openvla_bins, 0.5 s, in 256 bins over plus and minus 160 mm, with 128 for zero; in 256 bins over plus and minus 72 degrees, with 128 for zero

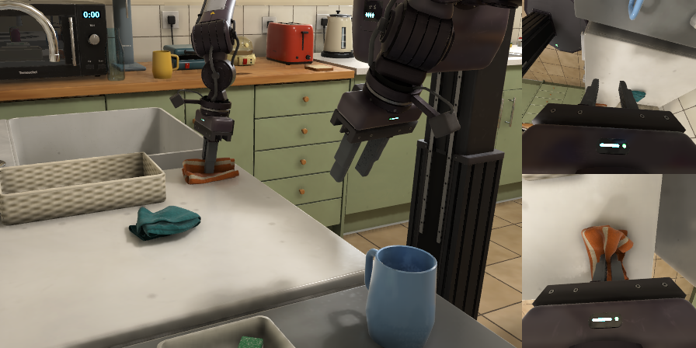R -120 -16 1239, -14 95 26, -44 -30 85, 8. L 126 -8 767, -26 73 63, -83 16 -53, 37. Base. Camera 1258, 2 -95 -32

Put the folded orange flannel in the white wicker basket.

130 63 106 128 128 128 11 128 128 128 128 128 128 85 128 128 128
